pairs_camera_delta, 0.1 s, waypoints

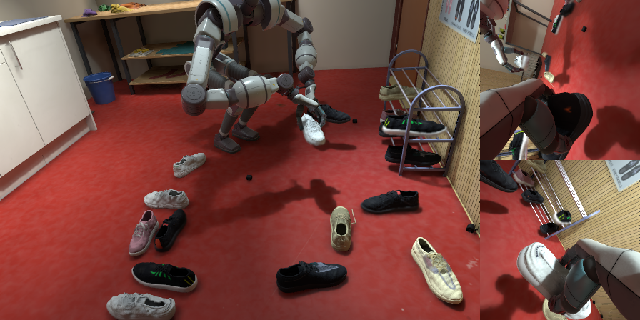R 354 -172 1678, 13 98 12, 99 -13 -2, 69, tips 21 14 153, 30 103 155, 6 103 154. L 500 -304 2103, 62 76 18, 41 -51 75, 64, tips 21 -15 153, 30 -100 155, 6 -98 154. Base. Camera 1109, -11 -85 -51

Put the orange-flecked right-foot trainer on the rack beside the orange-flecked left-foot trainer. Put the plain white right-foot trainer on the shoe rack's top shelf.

R: position x=+5 y=-29 z=+14 rotation rx=-1.0 ry=-8.7 rz=-4.9 grip=-14 thumb thumb_x=+1 thumb_y=+25 thumb_z=-3 index index_x=+0 index_y=-16 index_z=-1 middle middle_x=+0 middle_y=-9 middle_z=-2 | L: position x=-22 y=-7 z=+5 rotation rx=+1.4 ry=+7.9 rz=+5.2 grip=-15 thumb thumb_x=+1 thumb_y=-26 thumb_z=-4 index index_x=-1 index_y=+17 index_z=-3 middle middle_x=+0 middle_y=+9 middle_z=-2 | base forward=+0 left=+0 turn_left=+0.0
